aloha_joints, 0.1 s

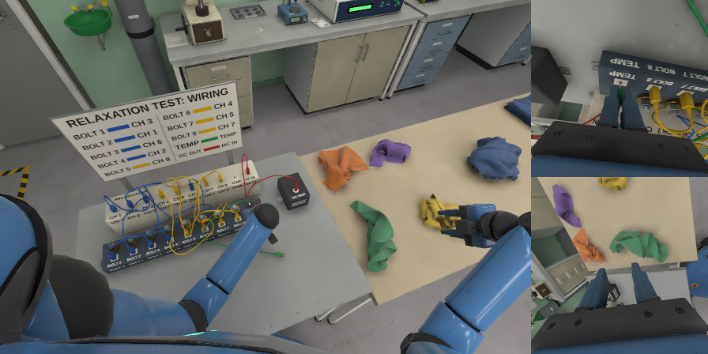R joints 31 14 112 26 -106 -131, 527 -376 1125, 47 21 -86, -80 -31 -51, 40. L joints -18 1 91 -28 -72 56, 528 171 929, 46 31 -83, -56 83 0, 11. Torso joints 838. Base. Head 15 54. Camera 101 18 1755, 57 15 -81, 25 -97 0
[-0.320, 0.020, 1.588, -0.484, -1.255, 0.986, 0.12, 0.545, 0.242, 1.963, 0.457, -1.850, -2.291, 0.42, 0.838, 0.000, 0.000, 0.000, 0.254, 0.936]

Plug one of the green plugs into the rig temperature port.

[-0.319, 0.022, 1.569, -0.486, -1.239, 0.994, 0.00, 0.545, 0.242, 1.962, 0.457, -1.850, -2.291, 0.42, 0.838, 0.000, 0.000, 0.000, 0.254, 0.936]
